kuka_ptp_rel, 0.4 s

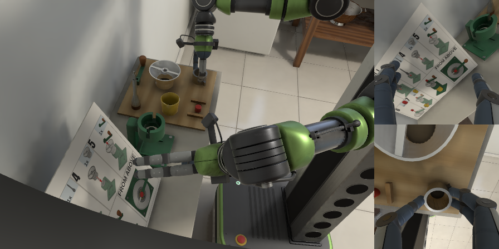R joints 9 -7 91 39 -95 74, 394 -202 47, 0 0 -100, 11 -99 0, 42, tips 0 -29 145, 12 29 146, -12 31 147. L joints 32 -13 118 34 -106 -8, 463 297 228, 79 -19 -58, -58 -52 -62, 126, tips 0 75 145, 12 -74 147, -12 -74 147. Torso joints 781. Base. Camera 444 651 782, -2 -64 -77, -100 -6 7

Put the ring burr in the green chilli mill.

R: PTP_REL {A1 -9.75, A2 0.33, A3 5.45, A4 1.26, A5 6.12, A6 16.72}
R: GRIP(27.2)
